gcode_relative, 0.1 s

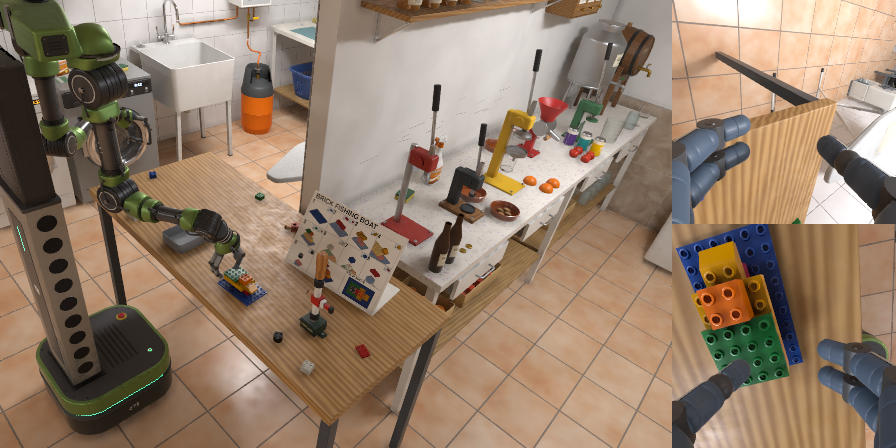R 287 -553 86, 0 0 -100, -100 9 0, 52, tips 0 -35 146, 12 34 146, -12 34 146. L 508 419 140, 62 -15 -77, 78 1 62, 51, tips 0 35 145, 12 -34 147, -12 -34 146. Base. Camera -486 -1644 1259, 63 52 -58, 69 -71 12

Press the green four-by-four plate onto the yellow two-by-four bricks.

T1 G91 G1 X0.0 Y0.0 Z0.0 A0.0 B0.0 C0.0 S51.7
T2 G91 G1 X0.0 Y0.0 Z0.0 A0.0 B0.0 C0.0 S51.2
